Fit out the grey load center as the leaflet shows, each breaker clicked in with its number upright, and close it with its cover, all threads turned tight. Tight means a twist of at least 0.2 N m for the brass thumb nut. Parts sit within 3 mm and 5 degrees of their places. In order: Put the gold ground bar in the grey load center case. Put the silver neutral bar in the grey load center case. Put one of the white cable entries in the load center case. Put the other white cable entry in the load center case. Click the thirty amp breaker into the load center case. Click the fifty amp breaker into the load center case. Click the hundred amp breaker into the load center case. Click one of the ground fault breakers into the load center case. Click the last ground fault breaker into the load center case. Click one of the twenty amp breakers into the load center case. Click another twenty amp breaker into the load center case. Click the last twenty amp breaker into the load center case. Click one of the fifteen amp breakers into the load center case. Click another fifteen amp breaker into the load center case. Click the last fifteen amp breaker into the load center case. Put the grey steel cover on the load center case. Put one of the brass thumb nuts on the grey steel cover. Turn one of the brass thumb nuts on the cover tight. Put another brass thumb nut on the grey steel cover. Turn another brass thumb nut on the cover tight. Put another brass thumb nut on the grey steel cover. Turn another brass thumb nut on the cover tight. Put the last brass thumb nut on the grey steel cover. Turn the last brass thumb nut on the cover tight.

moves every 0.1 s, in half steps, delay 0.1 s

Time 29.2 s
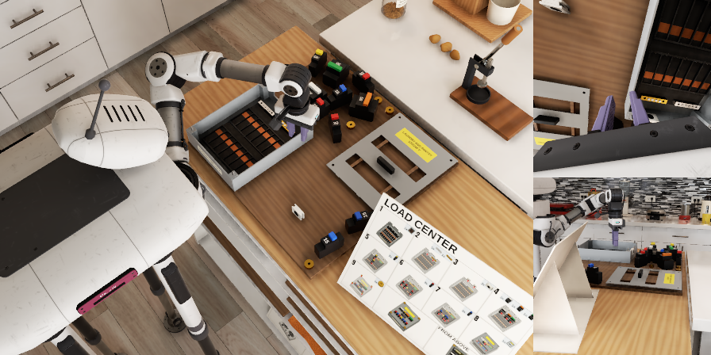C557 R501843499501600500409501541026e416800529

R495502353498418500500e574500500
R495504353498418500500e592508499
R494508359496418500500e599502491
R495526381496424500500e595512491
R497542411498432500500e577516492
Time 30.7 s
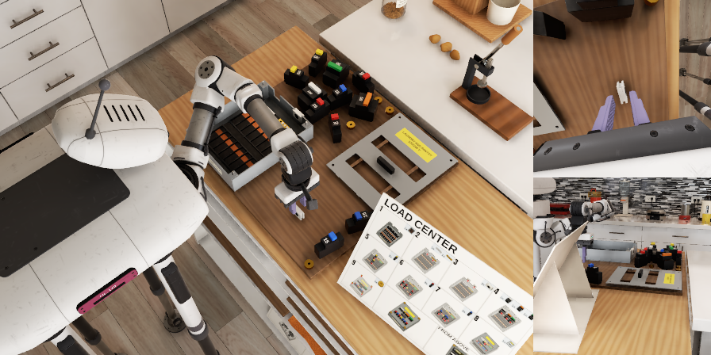C557 R500857454500600500421500439026e448806528

R500542500
R500528500
hold
hold
R500500500
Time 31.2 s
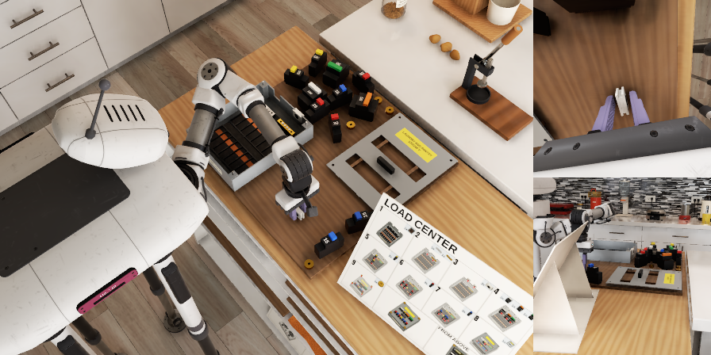C557 R500865454500600500421500439026e449809529

hold
R500500500500500500473
hold
hold
hold
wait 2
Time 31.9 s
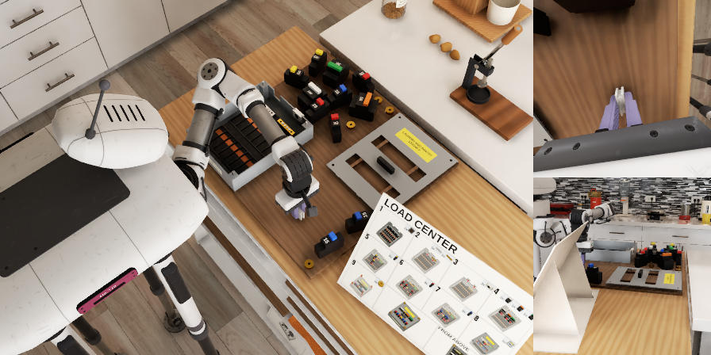C557 R500865454500600500421500439012e449809529

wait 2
R500478502
R500454506
R496430522
R495420542
R490424573
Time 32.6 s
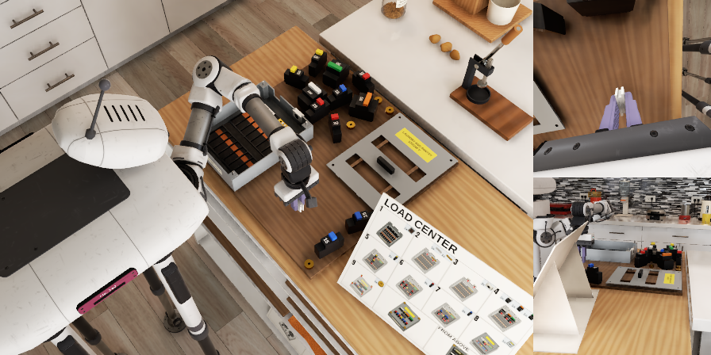C557 R500857456500600500421500439012e446806529

R486440601
R485464623e406522519
R484482631e397512510
R484496633e398504502
R482500633502498500500e406498495
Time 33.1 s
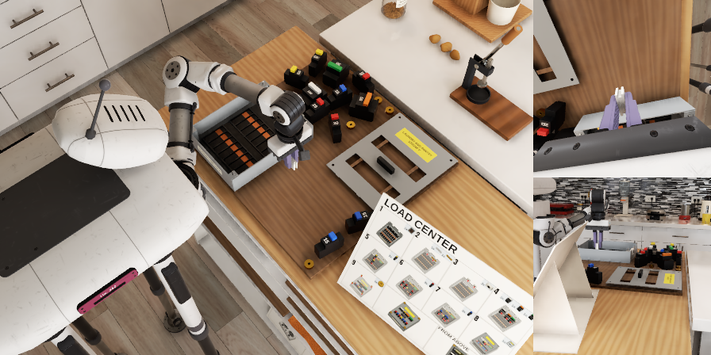C557 R496844484500600499421500439012e425809533

R484502635e422504494
R484502635e431492487
R484502635e445494488
R482500635
R482502633e472506496
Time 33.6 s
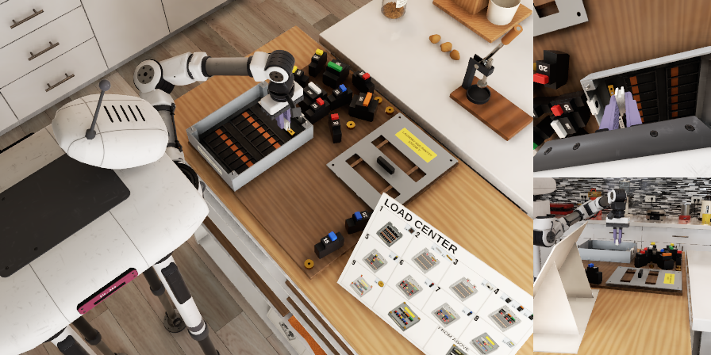C557 R492844518501600499421500438012e406808530

R484504631e479488490
R487504615e488488493
R489508597
R493518568
R495522542
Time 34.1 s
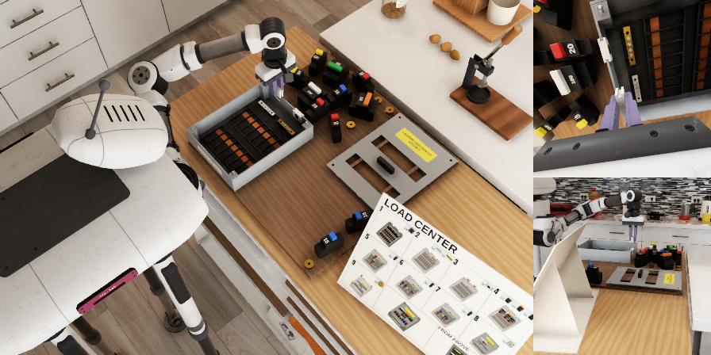C557 R488845546501600499421500438012e402809530

R499514518
R500506506502500500500
hold
hold
R500502500
R500506502
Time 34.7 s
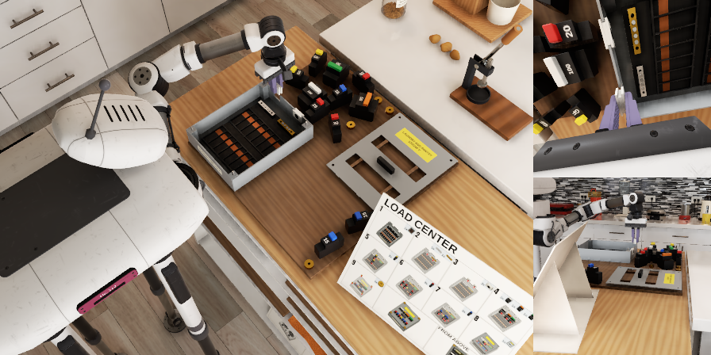C557 R487848550501600500421501438012e401811530

R500514502
R500520500
R500522500
R500520500
R500520500
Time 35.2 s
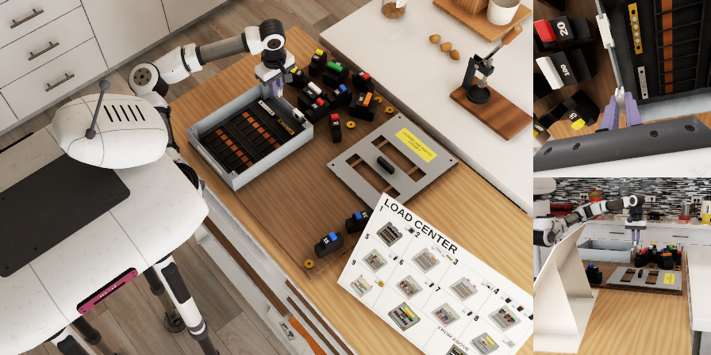C557 R487851550501600500421501438012e401812531

R500522500
R500522500
R500520500
R500512500
hold
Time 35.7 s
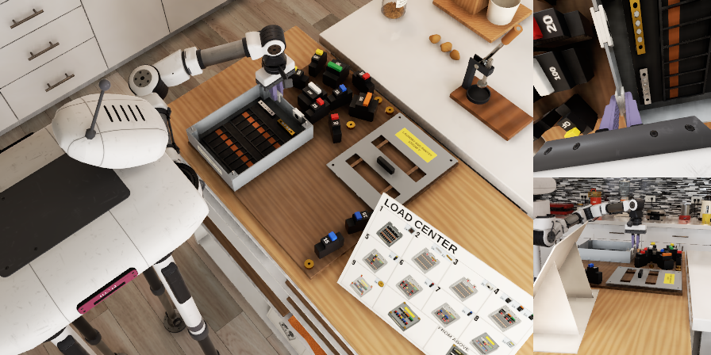C557 R487857550501600500421501438012e400815531

R500502500
hold
R500502500500500500512
hold
hold
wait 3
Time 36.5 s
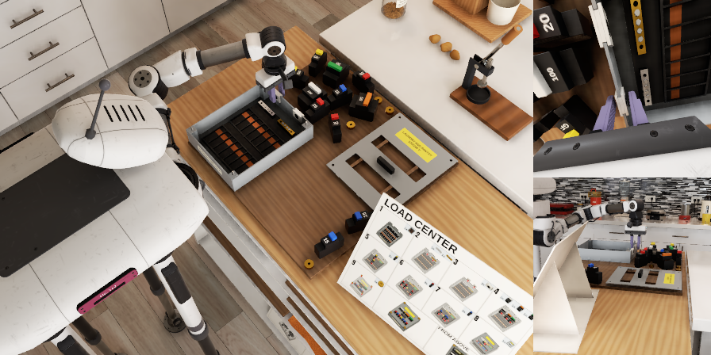C557 R487857550501600500421501438024e400815531

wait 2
R500480500
R502458500500500500510
R516438507500498500500
R533432515500494500520
R562444531500490500500
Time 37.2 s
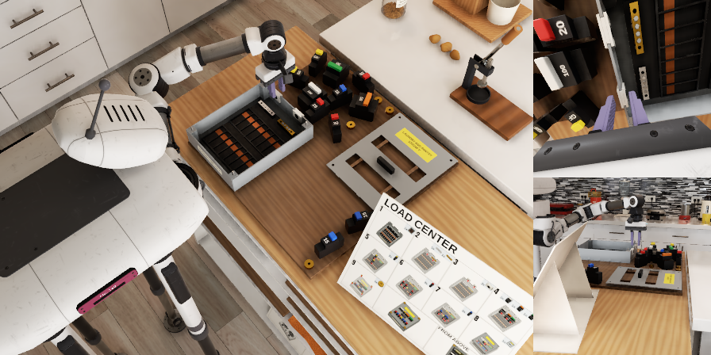C557 R488850551501600500422501438032e402812531

R589466545500488500509
R606486554500488500500
R610498556500486500500
R610502554502484500500
R608504554502484500500
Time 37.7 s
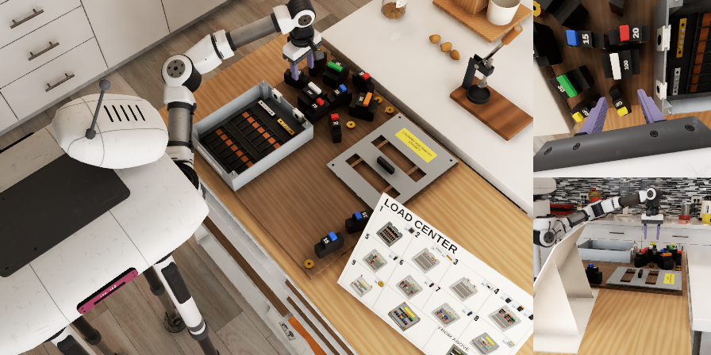C557 R507842560501600499427500431053e428807532

R597508547502484500500
R579514540502486500500
R552522528502490500500
R531526516502492500500
R511520509
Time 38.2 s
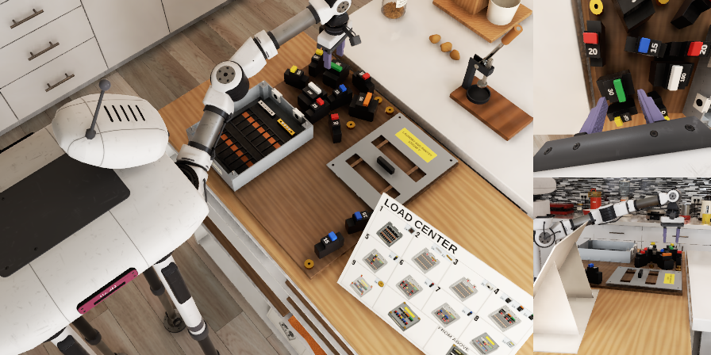C557 R532844572500600499437499422053e459810525

R506508504
hold
hold
R500514502
R500526502
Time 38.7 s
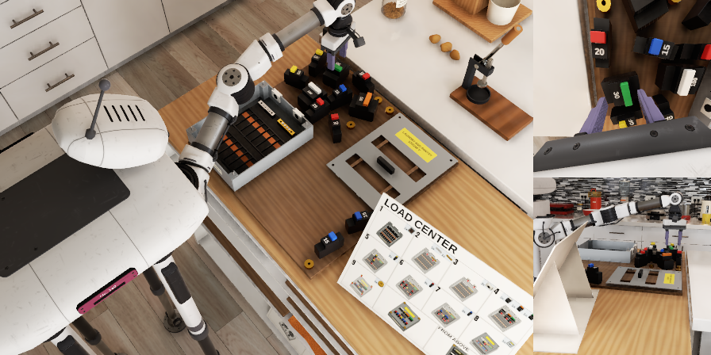C557 R533846574500600500439500421053e461811525

R500536502500500498500
R502534500
R502526500
R500516500
R500508500
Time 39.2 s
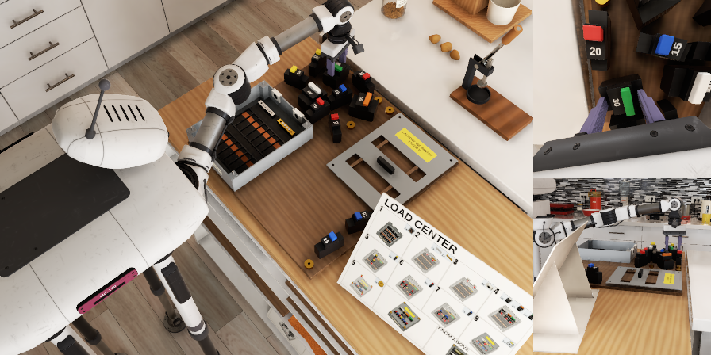C557 R533853574501600500439500421053e458814527

hold
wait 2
R500500500500500500460
R500500500500500500460
R500500500500500500460
R500500500500500500460
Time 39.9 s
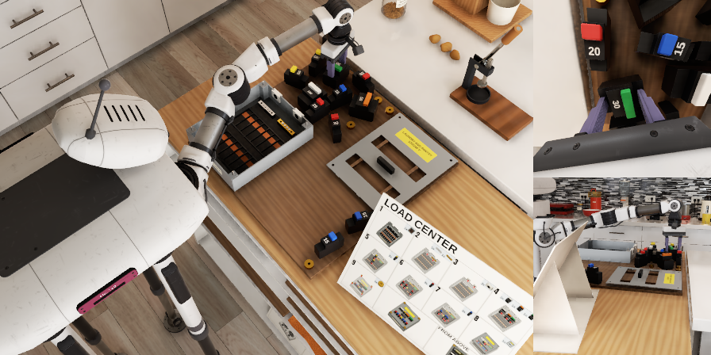C557 R534855574501600500439500421046e458815528

R500500500500500500490
R500500500500500500490
R500500500500500500490
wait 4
R500486500
R500468500500498500500
R496444496500484500500
R491426489500468500500
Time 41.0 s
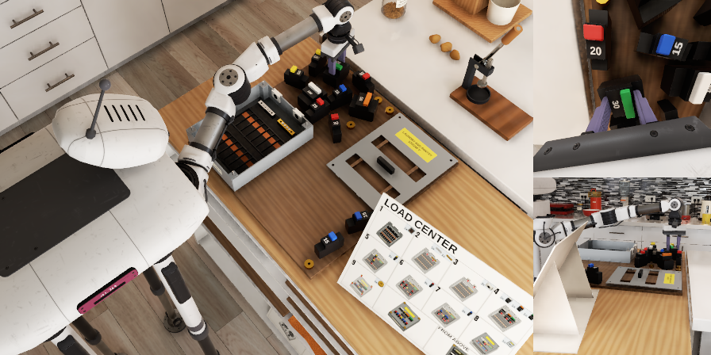C557 R534853574501600500439500421039e459814527

R476416472500448500500
R461416453502430500500
R443434434502416500500
R432456419500408500500
R426480412498404500500
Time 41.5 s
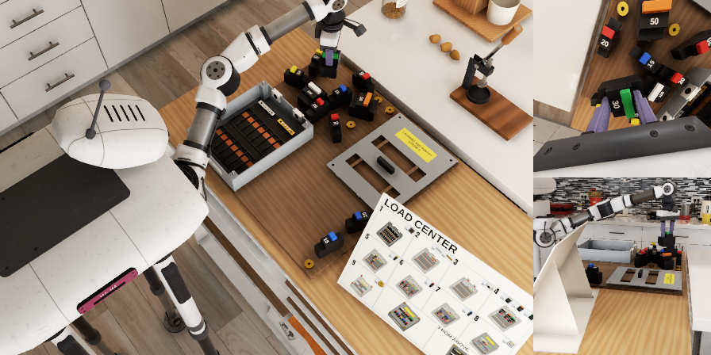C557 R528835567501600501476501403039e449803527

R425492408498402500500
R425498408498402500500
R423498408498402500500e404482493
R425498406498402500500e412494493
R425500408498402500500e418498492
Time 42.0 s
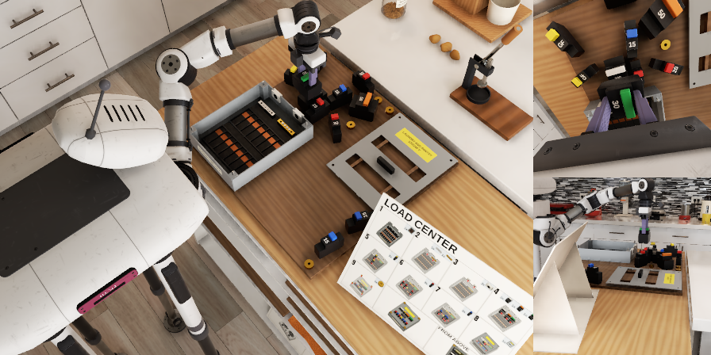C557 R508831542500600501564501423039e422795526

R425500408498402500500e423502490
R425504408498402500500e425502486
R426520410498402500500e429510489
R432536419498404500500e434518491
R448552438498410500500e448522494
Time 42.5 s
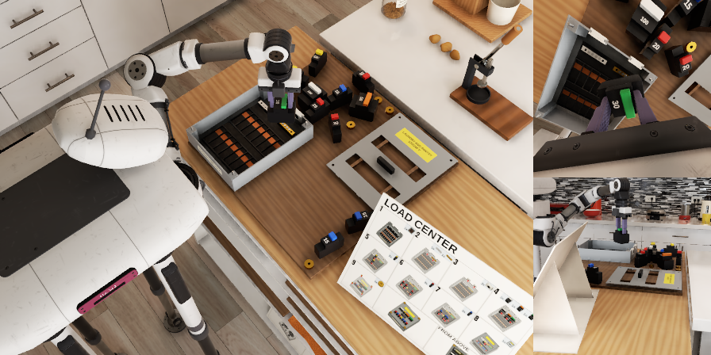C557 R491832521500600501599500490039e402795523

R467562461498420500500e466528501
R485556481498436500500e485530509
R495540492498454500500e493520508
R498520498498474500500
hold
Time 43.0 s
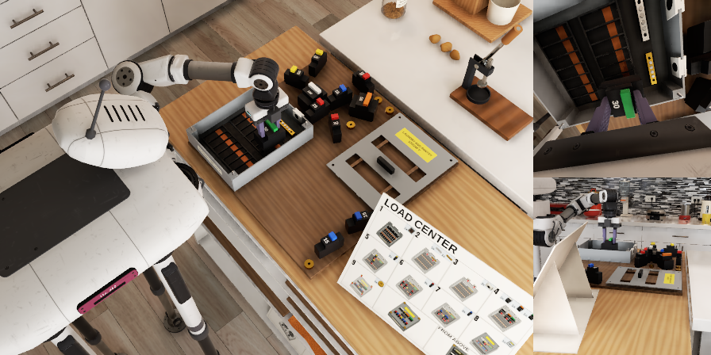C557 R482845510499600500582501558039e394801524

R500500500
hold
hold
R500502500
R500506500
R500512500
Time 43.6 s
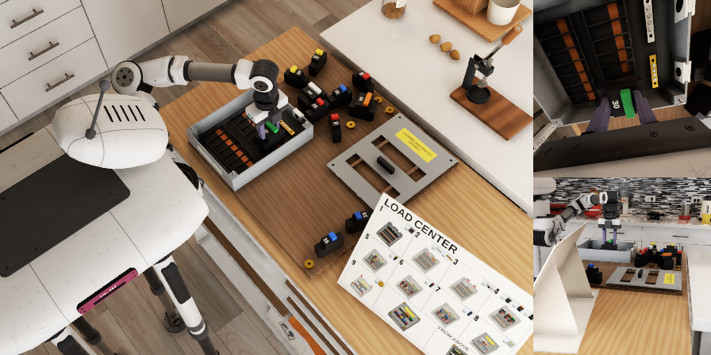C557 R481847510499600499579501561039e393801524

R500516500
R500518500
R500516500
R500514500
R500514500
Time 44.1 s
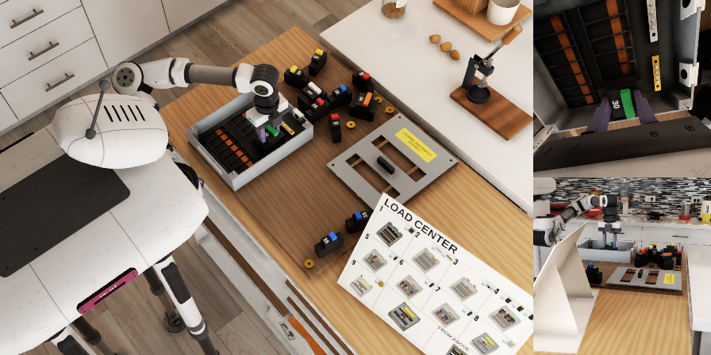C557 R481851510499600499579501561039e393803524

R500516500
R500520500500500500500
R500522500
R500518500
R500510500
R500502500
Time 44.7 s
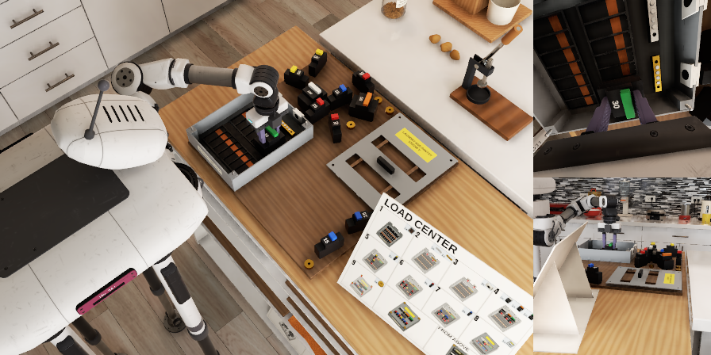C557 R481852510500600500579501561039e393803524

R500496500
R500494500
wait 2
R500498500
R500504500500500500511
R500506500
hold
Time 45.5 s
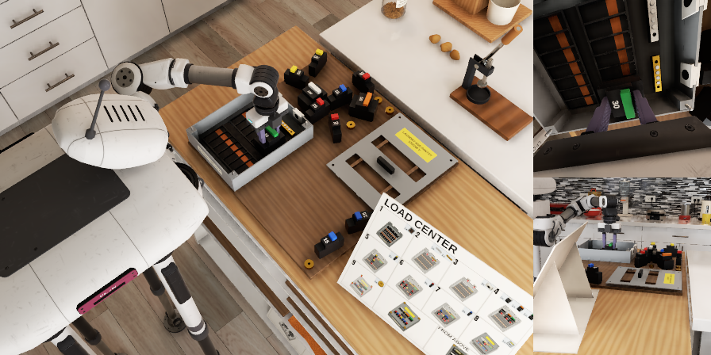C557 R481852510500600500579501561039e393803524

hold
hold
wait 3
R500496500
R500486500
R500474500
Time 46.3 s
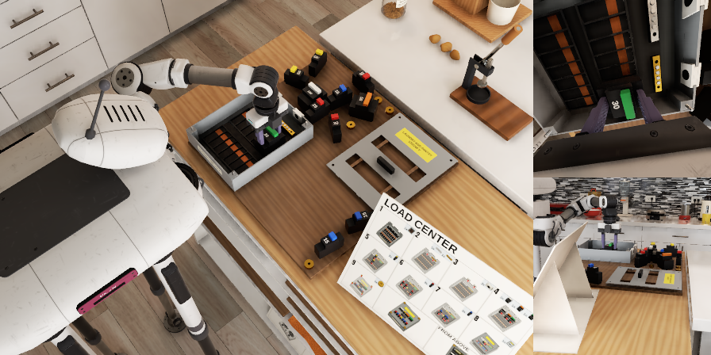C557 R481852510500600500579501561050e393803524

R504466500500502500500
R531456512500508500500
R562454527500518500503e569488517
R597466539500530500500e600498528
R617486547500540500500e618508529
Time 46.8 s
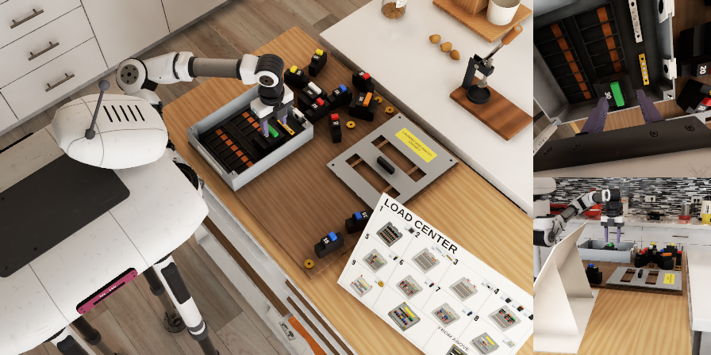C557 R487842512500600500583500556050e399799525

R627498552500548500500e627516524
R628502554502552500500e627520516
R628502554502556498500e628522506
R628502552502556498500e627522495
R627502552502556498500
